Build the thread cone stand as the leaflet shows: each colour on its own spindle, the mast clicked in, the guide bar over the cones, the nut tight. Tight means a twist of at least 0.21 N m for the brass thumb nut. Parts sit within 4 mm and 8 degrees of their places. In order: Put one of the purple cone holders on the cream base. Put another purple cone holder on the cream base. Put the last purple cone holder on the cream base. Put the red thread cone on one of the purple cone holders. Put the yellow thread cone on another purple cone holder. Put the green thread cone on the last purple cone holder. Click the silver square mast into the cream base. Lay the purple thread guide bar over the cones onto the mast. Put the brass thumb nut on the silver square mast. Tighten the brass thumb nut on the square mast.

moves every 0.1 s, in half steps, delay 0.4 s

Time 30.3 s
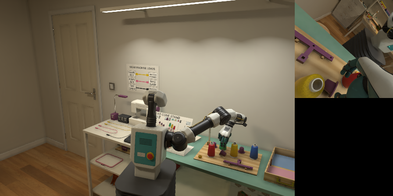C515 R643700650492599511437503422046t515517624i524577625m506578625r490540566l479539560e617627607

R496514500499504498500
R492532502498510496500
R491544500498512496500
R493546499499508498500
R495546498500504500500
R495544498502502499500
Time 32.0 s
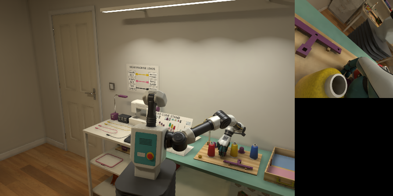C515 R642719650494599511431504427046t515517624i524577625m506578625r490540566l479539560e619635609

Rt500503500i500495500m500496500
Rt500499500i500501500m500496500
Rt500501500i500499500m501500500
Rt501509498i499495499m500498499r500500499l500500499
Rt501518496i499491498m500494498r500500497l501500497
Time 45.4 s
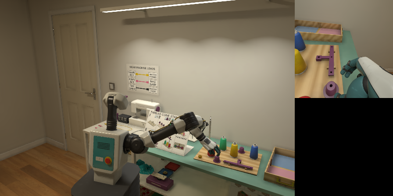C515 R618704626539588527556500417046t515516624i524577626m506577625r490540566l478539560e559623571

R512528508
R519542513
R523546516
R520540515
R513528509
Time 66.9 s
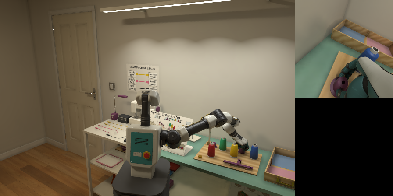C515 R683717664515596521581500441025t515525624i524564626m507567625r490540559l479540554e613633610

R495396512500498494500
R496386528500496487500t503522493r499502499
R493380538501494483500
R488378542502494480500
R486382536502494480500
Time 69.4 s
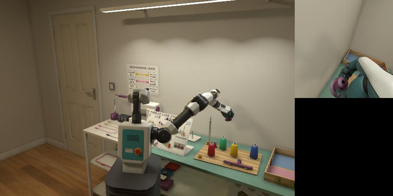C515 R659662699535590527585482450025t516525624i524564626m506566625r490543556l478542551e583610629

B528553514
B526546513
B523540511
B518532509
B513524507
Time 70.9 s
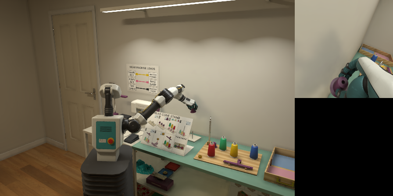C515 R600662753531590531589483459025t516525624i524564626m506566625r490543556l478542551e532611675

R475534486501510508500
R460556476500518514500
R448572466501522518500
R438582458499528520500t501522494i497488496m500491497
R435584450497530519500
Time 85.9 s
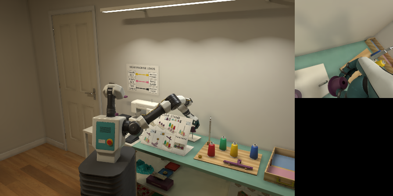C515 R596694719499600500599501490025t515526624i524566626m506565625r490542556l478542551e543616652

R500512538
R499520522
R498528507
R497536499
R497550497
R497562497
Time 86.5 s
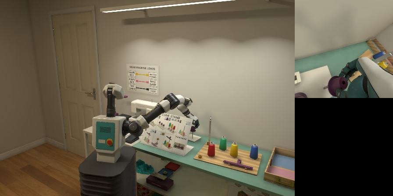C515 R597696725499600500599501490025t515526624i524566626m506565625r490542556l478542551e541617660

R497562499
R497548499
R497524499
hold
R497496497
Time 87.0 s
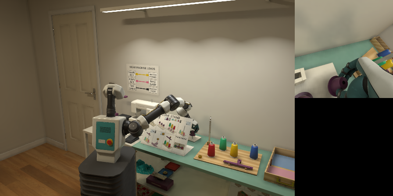C515 R597708726499600500599501490025t515526624i524566626m506565625r490542556l478542551e542621664

hold
hold
Rt501511498i499493499m500496499
Rt500501500i500499500m500499500
Rt500498500i500502500m500502500
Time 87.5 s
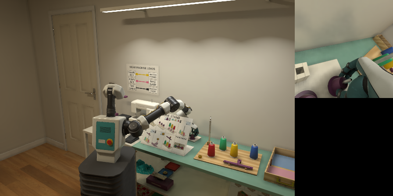C515 R597715726499600500599501490025t515526624i524566626m506565625r490542556l478542551e543624667

Rt500496500i500504500m500504500
Rt500491500i500512500m500512500r500499502l500499501
Rt500484499i500517499m500517500r500498506l500499503
Rt501489500i500512499m500513500r500499505
Rt501495500l501498506
Ri500501500r500500502l501500503
Rr500500502l500501503
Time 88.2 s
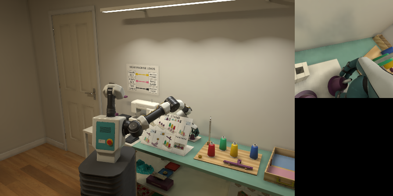C515 R597715726499600500599501490041t514518625i524575626m506574625r490541557l478541552e543624667

Rr500500502l500500502
Rr500500502l501499503
R497484499r500500502
R497464499r500500502
R497440499
R497422499504502499500
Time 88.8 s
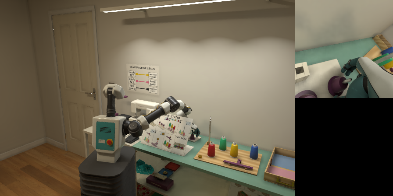C515 R597715726499600500599501490058t515510624i524584625m506583625r490540563l478540558e543624667

R499418498511510496500
R504428499525522492500
R509438501536530488500
R511440502545536484500
R510438503550536485500
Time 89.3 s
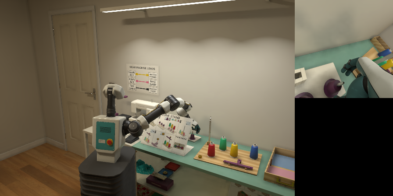C515 R597705727500600501599500489058t515510624i524584625m506583625r490540566l479539560e542620663

R507436502552534486500
R505432502553534488500
R505432502556532491500
R503432501557530493500
R502430499557528493500
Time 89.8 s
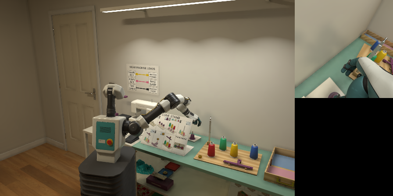C515 R601688728514594532593498463058t515510624i524584625m506583625r490540566l479539560e542614653

R499438498551522493500
R497452499539516495500
R497470499525510498500
hold
R496494499
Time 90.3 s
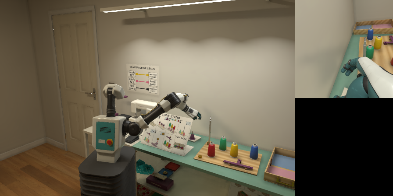C515 R603670731535567566580516442058t515510624i524584625m506583625r490540566l479539560e541610643

hold
hold
R497494497
R497482497e502492499
R496464495502500499500e497472499
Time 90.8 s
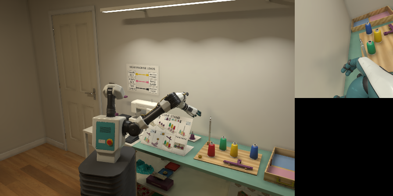C515 R603664731542552575575526440058t515510624i524584625m506583625r490540566l479539560e541610639

R496446495e494454500
R496442495e493448505
R497448499e493450509
R499456503e494452513
R499472503498500501500e497458516
R499488503e500476513
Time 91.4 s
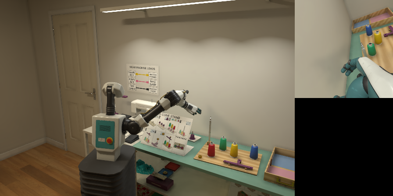C515 R603657730542551575576526440058t515510624i524584625m506583625r490540566l479539560e540604638

hold
hold
hold
R497492497
hold
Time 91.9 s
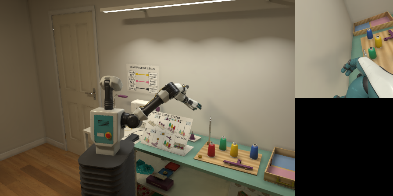C515 R603648731542552575575526440058t515510624i524584625m506583625r490540566l479539560e538592641

B500500496
B500501484
B500502468
B500503453
B500503442
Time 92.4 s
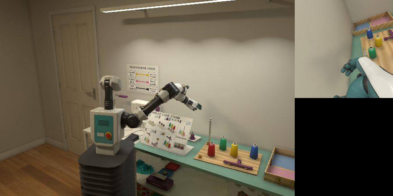C515 R603649731542552575575526440058t515510624i524584625m506583625r490540566l479539560e538592641

B500503435
B501504432
B501504435
B500503442
B500502453
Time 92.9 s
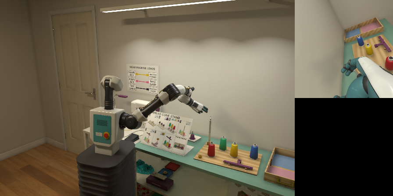C515 R614649706551552568567526430058t515510624i524583625m506583625r490540566l479539560e538592626

B500502468
B500501485
hold
hold
hold
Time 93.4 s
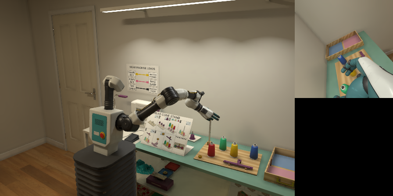C515 R625648663565552555549526417058t515510624i524584625m506583625r490540566l479539560e533592602

hold
hold
hold
hold
R492516494494498502500
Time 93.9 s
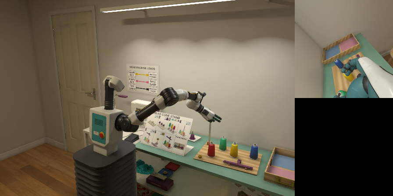C515 R626649658567552553547526416058t515510624i524584625m506583625r490540566l479539560e532592600

R487540485488498505500
R478570474481496509500
R472588468477494510500
R464602465472492511500
R458606462470492511500
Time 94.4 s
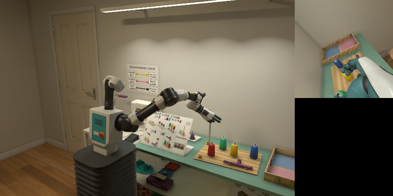C515 R625651657566554552547524415058t515510624i524584625m506583625r490540566l479539560e532592599

R456600462470490511500
R457586466474490510500
R463566474480492507500
R471544483486494505500
R484520490
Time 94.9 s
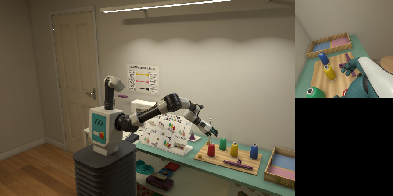C515 R617677648557571542551509415058t515510624i524584625m506583625r490540566l479539560e537600596

R493504498
R497498500498500501500
R497496500
hold
hold
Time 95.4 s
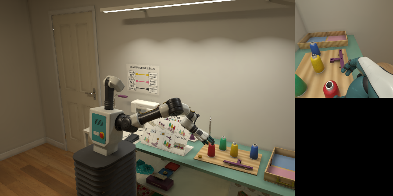C515 R611691643551578535556500417058t515510624i524584625m506583625r490540566l479539560e540607593

R507510508
R515528517
R521542524
R525546526502502499500
R523542520
R518532514
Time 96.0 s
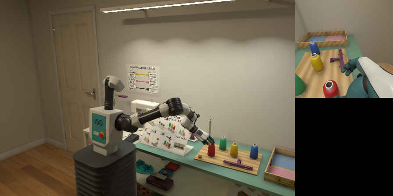C515 R611692643551579534556500417058t515510624i524584625m506583625r490540566l479539560e540606595

R507514508
hold
R496496498
hold
hold
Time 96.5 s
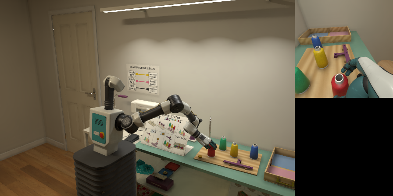C515 R617704649551579534555500417058t515510624i524584625m506583625r490540566l479539560e543608615

Rt500505500i500495500m500495500
hold
Rt500505500i500495500m500495500
Rt500504500i500495500m500495500
Rt500504500i500495500m500495500
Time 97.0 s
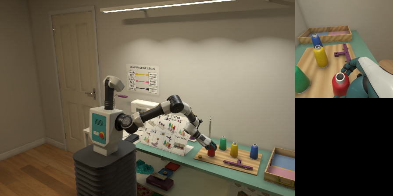C515 R618704649551579534555500417058t515510624i524583625m506583625r490540566l479539560e543609616

Rt500504500i500495500m500495500
Rt499500500i500495500m500495500
Rt500507499i499497500m500497499l500500499
Rt501516497i499495499m500495498r500500497l500500497
Rt502524495i499492498m500492497
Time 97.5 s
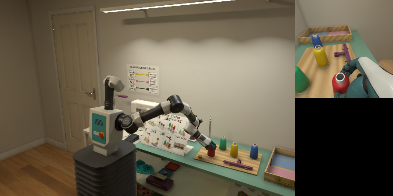C515 R618704649551579534555500417043t516517625i524575625m506575625r490540566l479539560e543609616

Rt502522495i499491498r500500497l501500497
Rt501522495i499488498m500489497r500500497l501501497
hold
Rr500500497l500500498
Rr500501497l500500498
hold
R498496501t502522495r500501498l500501498
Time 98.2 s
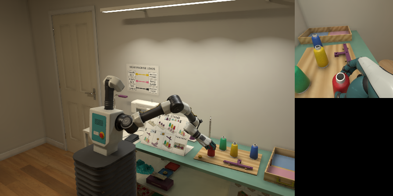C515 R618704649551579534555500417040t516519624i524574625m506574625r490540562l479540556e543609616

hold
R497484500
R496462498r500501499l500501499
R499434496500502500500
R501408492499506498500
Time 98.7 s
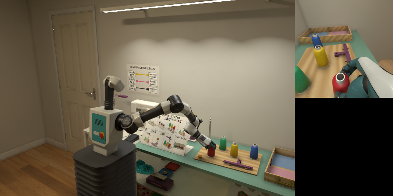C515 R618704649551579534555500417039t515519624i524573625m507573625r490541558l478541553e543609616

R506392479500518494500r500501499
R512386463501536492500
R510388448501550492500
R502384442501558492500
R491388444502556493500
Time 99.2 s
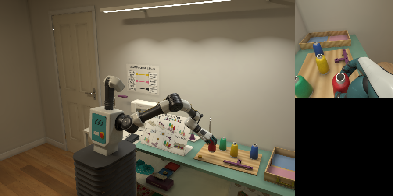C515 R619690648553578532553499415039t515519624i524573625m507573625r490542557l478542551e541604609

R479396449505554496500
R474414459504546499500
R475436469503534500500
R484460482503520500500
R492480491
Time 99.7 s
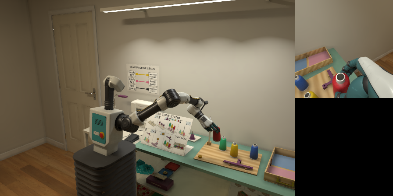C515 R620662634567574506511499401039t515519624i524573625m507573625r490543556l478542551e535596605

hold
hold
hold
hold
B500500507
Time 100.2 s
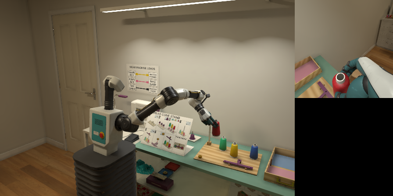C515 R616651627566575494489502401039t515519624i524573625m507573625r490543556l478542551e533592605

B501500520
B501500534
B501501546
B501501556
Rt503522495m499489497 B502501564
B502501571
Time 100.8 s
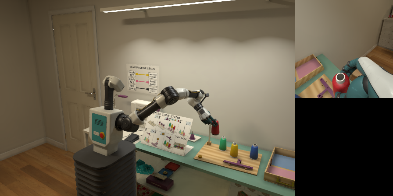C515 R616651635567574497493502400039t515519624i524573625m507573625r490543556l478542551e533592608

B502501573
B502501573
B502501570
B501501563
B501500555
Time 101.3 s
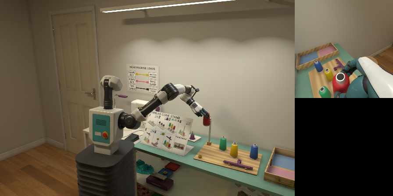C515 R610651681566574512517501401039t516519624i524573625m506573625r490543556l478542551e536592633

B501500545
B501500533
B501500519
hold
hold
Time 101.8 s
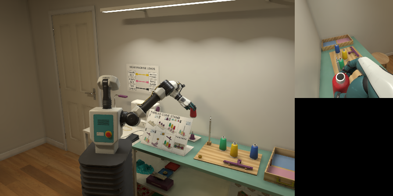C515 R593651725561574528540501408039t516519624i524573625m506573625r490543556l478542551e532592662

hold
hold
hold
R497516496500504502500
R497542492498508502500
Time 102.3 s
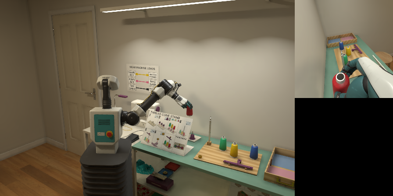C515 R589651733559574531544501410039t516519624i524573625m506573625r490543556l478542551e530592669

R496572488497514505500t501522495
R496590485497518507500
R495596479497520507500
R494588475497518505500
R494568477496516503500
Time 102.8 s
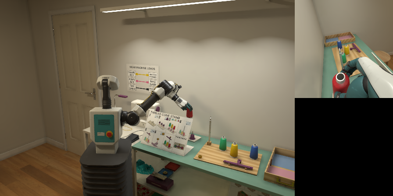C515 R588657732560575528541501409039t516519624i524573625m506573625r490543556l478542551e530594670

R495546483498512502500
R496520490
R497504494
hold
hold
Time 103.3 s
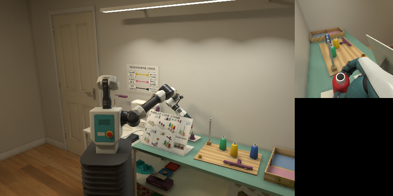C515 R588680727560579516526500403039t516519624i524573625m506573625r490543556l478542551e533603679

hold
hold
Rt500522495
R496496499
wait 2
R498494498
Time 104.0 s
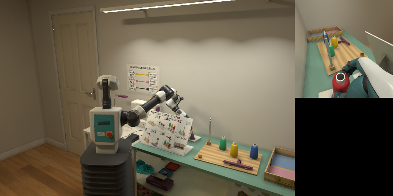C515 R588682726560579515524500403039t516519624i524573625m506573625r490543556l478542551e533605680

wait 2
R520498497
R540502496
R540510496
R526518496
R510524498
